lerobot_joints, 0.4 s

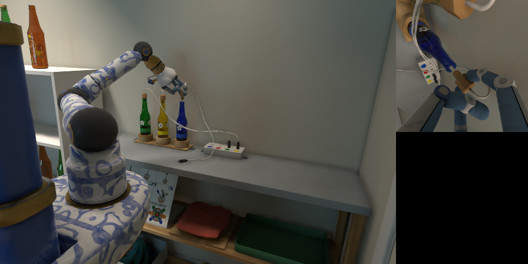R joints -60 91 -123 96 90 78 -3, 643 46 255, 59 -39 -71, 59 -39 71, 27, tips 0 28 102, 17 7 144, -16 5 144. Torso joints 463. Base. Camera -408 -462 424, 89 36 -28, 38 -92 2
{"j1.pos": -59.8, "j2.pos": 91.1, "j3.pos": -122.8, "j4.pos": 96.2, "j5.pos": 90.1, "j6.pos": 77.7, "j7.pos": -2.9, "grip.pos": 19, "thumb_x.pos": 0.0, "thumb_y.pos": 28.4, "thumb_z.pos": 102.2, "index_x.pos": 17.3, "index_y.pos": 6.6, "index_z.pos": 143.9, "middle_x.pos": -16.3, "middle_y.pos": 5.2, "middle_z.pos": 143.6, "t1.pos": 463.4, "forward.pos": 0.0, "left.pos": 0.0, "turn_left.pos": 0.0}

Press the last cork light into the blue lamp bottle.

{"j1.pos": -60.3, "j2.pos": 92.2, "j3.pos": -121.7, "j4.pos": 97.0, "j5.pos": 90.7, "j6.pos": 76.9, "j7.pos": -2.8, "grip.pos": 10, "thumb_x.pos": 0.0, "thumb_y.pos": 28.2, "thumb_z.pos": 101.5, "index_x.pos": -13.1, "index_y.pos": 1.3, "index_z.pos": 126.1, "middle_x.pos": 13.8, "middle_y.pos": 2.2, "middle_z.pos": 126.1, "t1.pos": 463.0, "forward.pos": 0.0, "left.pos": 0.0, "turn_left.pos": 0.0}
